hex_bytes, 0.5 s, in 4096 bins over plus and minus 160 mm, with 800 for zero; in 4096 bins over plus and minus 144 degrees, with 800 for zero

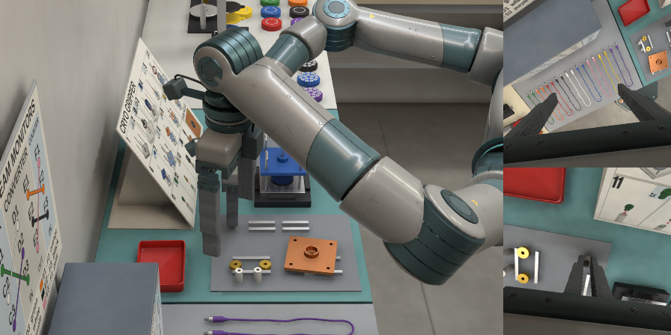R -31 1164 1452, 0 100 0, -4 0 100, 14. L -24 767 955, 0 100 0, 34 0 94, 128. Base. Camera 1979, 1 58 82, 100 -1 0

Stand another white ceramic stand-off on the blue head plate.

5A89745377FF7FF808F2D800800800800800800000800800800
